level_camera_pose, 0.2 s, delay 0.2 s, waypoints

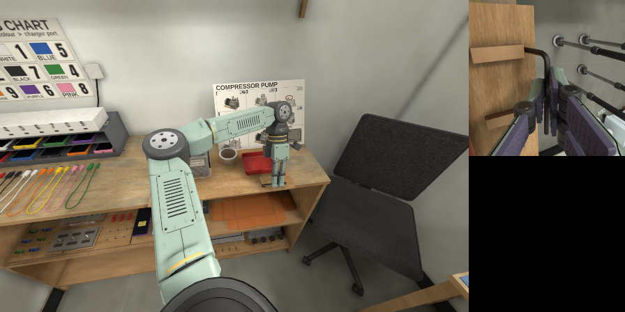R 154 506 417, 6 90 -44, 13 -44 -89, 5. Base. Head -11 42. Camera 556, 0 67 74, 100 0 0
R539626354506590456513456411005 B500500500 E500500

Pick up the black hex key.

R538625356502600491515491402000
